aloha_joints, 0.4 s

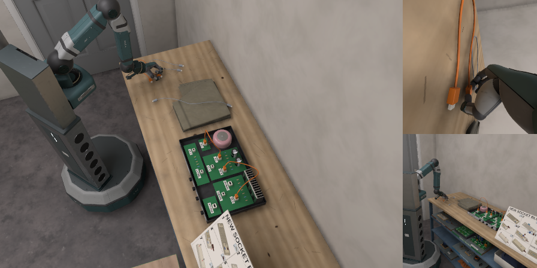R joints 28 50 134 -60 -59, 469 -241 7, 19 -69 -70, 96 27 0, 4, tips 17 32 106, 19 59 106, 7 44 72. Torso joints 649. Base. Camera -529 -1149 1410, 47 30 -83, 54 -84 0
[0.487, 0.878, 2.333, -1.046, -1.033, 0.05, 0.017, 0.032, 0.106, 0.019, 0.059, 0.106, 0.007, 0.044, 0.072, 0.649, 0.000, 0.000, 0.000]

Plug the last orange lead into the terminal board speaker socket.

[0.487, 0.756, 2.386, -0.980, -1.034, 0.00, 0.019, 0.042, 0.102, 0.020, 0.052, 0.104, 0.007, 0.044, 0.067, 0.649, 0.000, 0.000, 0.000]
